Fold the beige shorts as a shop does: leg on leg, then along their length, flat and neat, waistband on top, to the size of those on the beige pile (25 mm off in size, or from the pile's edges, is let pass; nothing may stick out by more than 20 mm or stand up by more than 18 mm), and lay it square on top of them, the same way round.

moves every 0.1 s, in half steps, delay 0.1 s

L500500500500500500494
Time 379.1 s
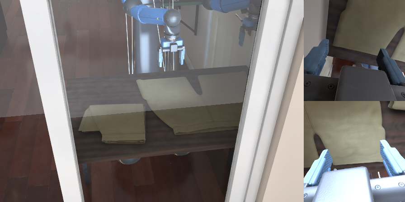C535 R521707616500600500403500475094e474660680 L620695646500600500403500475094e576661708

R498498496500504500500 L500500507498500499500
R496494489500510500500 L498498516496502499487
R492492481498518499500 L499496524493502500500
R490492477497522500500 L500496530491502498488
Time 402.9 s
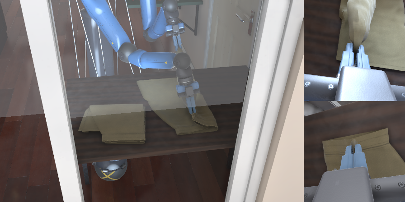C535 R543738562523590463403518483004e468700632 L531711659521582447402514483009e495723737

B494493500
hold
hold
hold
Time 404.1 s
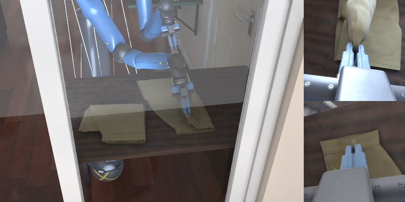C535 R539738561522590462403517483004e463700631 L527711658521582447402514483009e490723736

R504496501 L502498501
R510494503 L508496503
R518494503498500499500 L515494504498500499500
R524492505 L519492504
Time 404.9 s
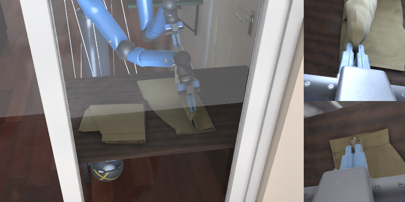C535 R546735562523589461403518484004e468696630 L533708660521581446402514483009e493722734

R543484510497500498500 L531486508
R544482508 L532486507500500497500
R543482510497500498500 L532486507500500497500
R541484509 L531486508497500498500
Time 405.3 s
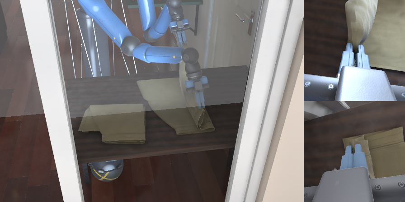C535 R556732564524588459403519483004e474689630 L540705661522580445403516483009e497721733

R538486506500502497500 L528486509
R535486507498502496500 L525486506498500499500
R530488507 L524490505498500499500
R525488506 L519492504
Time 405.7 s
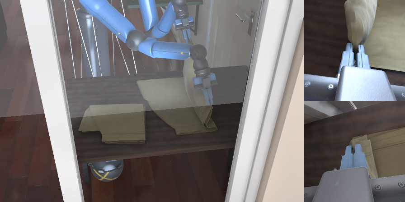C535 R565729566525587458403520484004e480682630 L547703663523579444403517483009e501720731

R519490504498500499500 L515492504498500499500
R513494502 L508494503
R506496502 L503496502
hold
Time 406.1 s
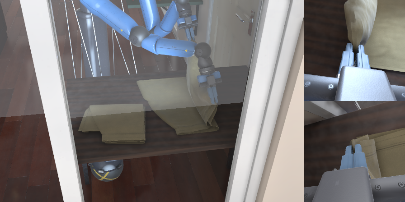C535 R569727567526586457404521483004e484677630 L550701663524579443403517483009e503719731

hold
hold
R500500500
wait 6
R498502499501500498500 L497504500501500498500
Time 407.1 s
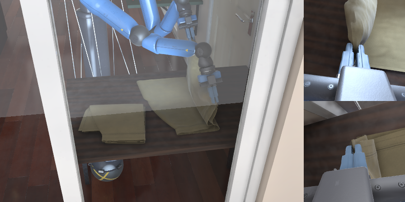C535 R570727567526586457404521483004e484677630 L550701663524579443403517483009e503719731

R498506499 L494510501
R496506499502500497500 L490512500503500500500
R496508499501500496500 L487514500503500500500
R496510499501500496500 L487518500504500498500
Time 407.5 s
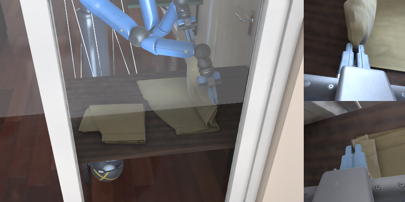C535 R569729566527587458404522484004e483678630 L549704663524579444403518483009e501720731

R496510499501500496500 L487520500504500498500
R493510500502500494500 L486520499506498499500
R493512500502500494500 L481522498506498499500
R492512497502500494500 L478524499507500498500
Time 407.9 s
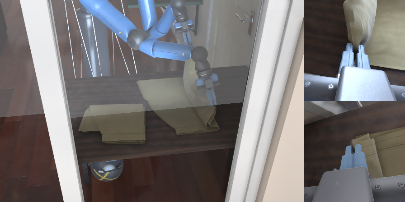C535 R568731566530586459405526484004e481681630 L546708663526581448403520483009e498721733

R490512497502500494500 L478524499507500498500
R490512497503500492500 L477524498507498498500
R490514497503500492500 L476526499507498498500
R490512497502500491500 L474526498508498499500
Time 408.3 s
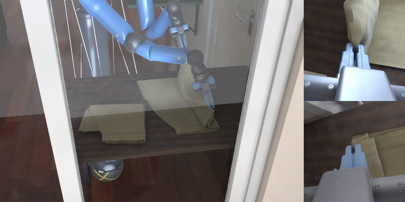C535 R566734566535585460406531484004e477686630 L541714663528583452404523483009e493722736

R487514498500500493500 L472526497508498499500
R487512498502500491500 L472526497508498499500
R485512496503500492500 L472526497508498499500
R485512496503500492500 L472524497508498499500
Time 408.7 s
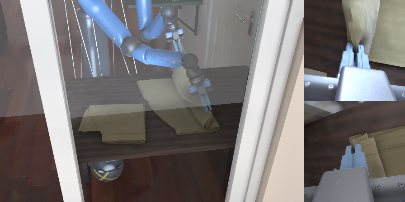C535 R563737565539583461408536484004e473691631 L535720662530586458405525483009e489723739

R487510498502500491500 L472522497508498499500
R487510498500500493500 L474522498508500499500
R488508496502500494500 L475520496507500498500
R488508496502500494500 L477518498507498498500
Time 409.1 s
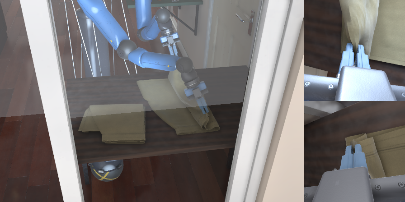C535 R560740564544582463410541485004e468696631 L529725661531588464405527484009e487723740

R490506497502500494500 L478516499506498499500
R491506498502500494500 L481512498504498501500
R493506500501500496500 L485510496506498499500
R496502499 L491506498503500500500
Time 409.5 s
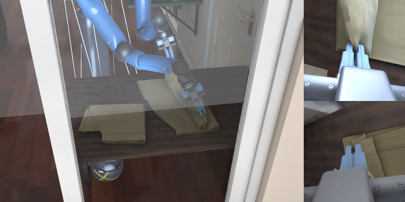C535 R558742564547580464412545485004e465699631 L525729661533589468406529484009e486724741

hold
hold
L500498500
hold
hold
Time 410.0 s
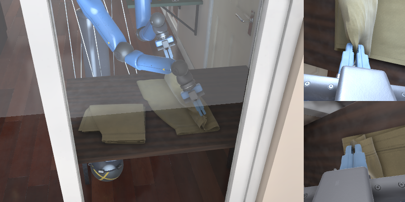C535 R557742564547580464412545485004e465699632 L524729661533589469406529484009e485724741

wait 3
R497502500500500497500 L493504500
R493504500501500496500 L488508499501500498500
R491506498501500496500 L484512498504498498500
R491504498501500496500 L481514498
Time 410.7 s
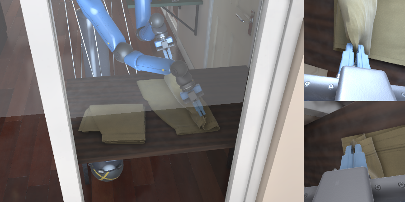C535 R557742564548580464413546485004e464700632 L523730661533589469406530484009e485724741

R488506499502500494500 L481516498503500500500
R488508499502500494500 L478520499503500500500
R487508498502500494500 L476522499503498500500
R487508498502498494500 L474522498504498498500
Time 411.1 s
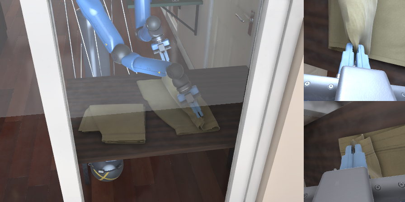C535 R554744563551578465414549486004e461703632 L518734660534590472406531484009e484724743

R484512498503498492500 L472522497504500498500
R485510496502500491500 L471524498506500499500
R485510496502500491500 L471524498
R484510498502500494500 L470524497503498500500
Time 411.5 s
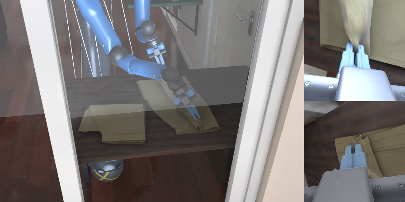C535 R551746563555576466417554486004e457705633 L512739660536590475407533484008e483724744

R484510498502500494500 L470526497504498498500
R484512498502500491500 L471526498506498499500
R484512498502500491500 L471526498506498499500
R484510498503500492500 L472524497
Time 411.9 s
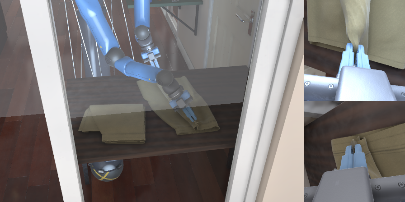C535 R548749562560573467420559486004e452708634 L506745659537590479407534484008e482724745

R487508498503498492500 L472522497503500500500
R487510498502498494500 L473522500506500499500
R486510499502500494500 L476520499
R488508499502500494500 L478520499503498500500
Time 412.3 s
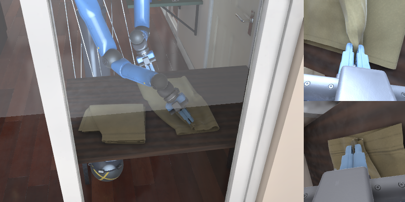C535 R544751562563571469423563487004e449710635 L500751659538591482408536484008e482724744

R490506497501500496500 L480518500503498500500
R488508499501500496500 L481514498503500500500
R490506500501500496500 L484512498503500500500
R493504500501500496500 L486510499
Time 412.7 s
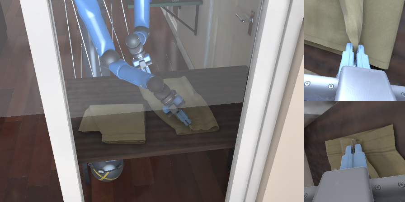C535 R542753561566569470426566487004e446712636 L495755658539591484408537484008e481724744

hold
hold
hold
hold
hold
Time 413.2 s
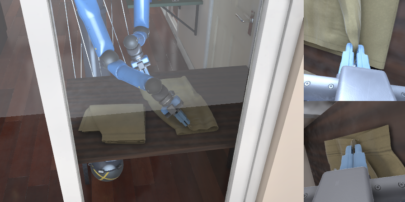C535 R541754561567568470427567488004e445712636 L494756658539591485408537485008e481724743

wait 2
R500498500500500503510 L497500500502498501504
R498498499500500507512 L497500500500498503508
R498498499498500509500 L497498500501500506500
R497498500498500509515 L497498500501500506508
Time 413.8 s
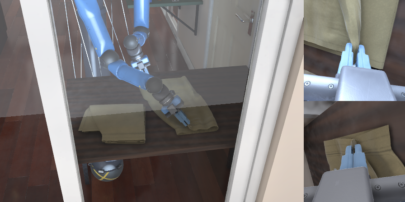C535 R541754561565570470425565487010e446712635 L493756658538591486408536484017e481724743

R497496500497500510500 L497498500501500506500
R497496500498500513509 L496498499500500507509
R496496499498500513500 L496496499501500508500
R494496498498500513508 L496496499501500508508
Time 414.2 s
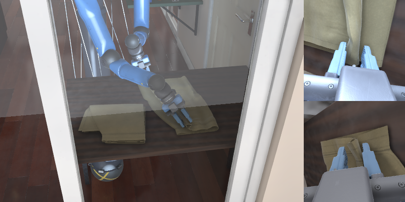C535 R540753561559574469420558486034e448711635 L493756658534593486406532484034e481724742

R496496499498500513500 L498498499500498507500
R497496500499500512508 L497498500500498507508
R497498500498500509500 L497498500501500506500
R497498500498500506500
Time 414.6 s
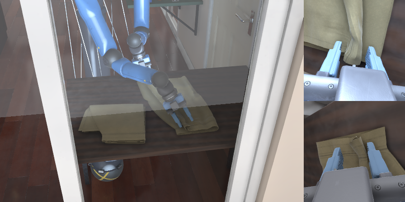C535 R539752561552579468415550485049e450709634 L492755658528595487405526483050e481724742

R499500502499500504500 L498500499500500503500
hold
L500498500
hold
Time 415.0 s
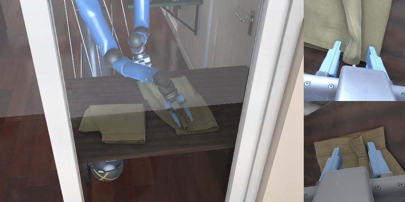C535 R539752561549581467413547485050e451709634 L492755658526596487404524484050e481724741

hold
R504502501498500509500 L503502500498500506500
R509506502498500516500 L506504499498500513500
R510508503496500519500 L507506498501500516500
R509510504494500521500 L507506498501500516500
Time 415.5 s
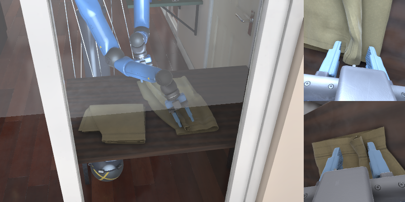C535 R540753561544583467410541485050e454707633 L492755657521597486403519484050e482724742

R505508504497500520500 L504504498498500516500
R504506501497500520500 L502504497498500516500
R502506501497500520500 L500504497498500516500
R503504502496500519500 L500502497498500516500
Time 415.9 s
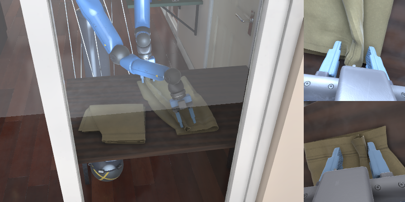C535 R541755562530588464405526484050e460702632 L493757657509599486402507484050e483724741

R502504501496500519500 L500502497499500514500
R499504502496500519500 L498502499500500513500
R496502502497500518500 L497500498499500512500
R493498500498500516500 L494500498498500509500
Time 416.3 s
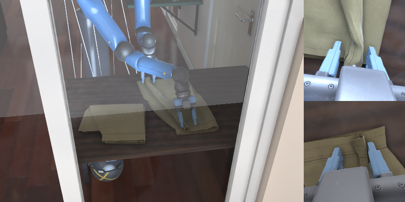C535 R542756562517591461402511483050e466697631 L493757656498599485401496483050e484724740

R490496497498500516500 L488500499498500509500
R485496496498500516500 L484498498498500509500
R480496497496500515500 L478498496500500507500
R475496496498500513500 L474498495498500506500
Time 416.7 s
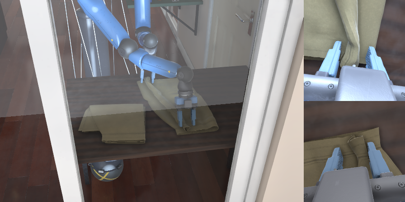C535 R539756561506591460401499483050e470693630 L491757656491598484402488484050e484724740

R472494497498500513500 L471498496498500506500
R472494497499500512500 L471498496499500504500
R475496496498500509500 L471498496499500504500
R476494495498502506500 L475498496499500504500
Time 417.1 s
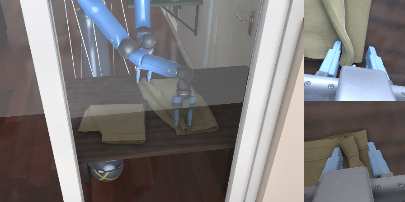C535 R534755561497591458402489483050e470694630 L485757655487598483403484484050e483724740

R476494495499500504500 L475498496499500504500
R475496496499500504500 L476498495
R474496495 L478498496500500503500
R475496494500500503500 L480498497500500503500
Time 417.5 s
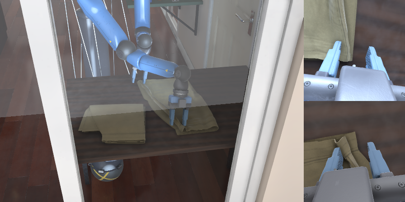C535 R528754560493590458403485483050e467697631 L479757654484597483403482484050e483724740

R476496495500500503500 L481498496
R480494497 L482496497499500502500
R481494498499500502500 L484496498
R484494498 L487496500499500502500
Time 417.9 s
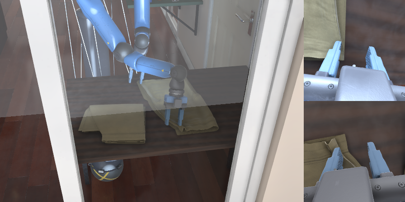C535 R523753559492590458403483483050e464700631 L475756653483597483403480484050e482723739

R487490498 L490494500
R487488500 L491490498
R489484502502500501500 L492486497
R490482500504500501500 L493482500497500500500
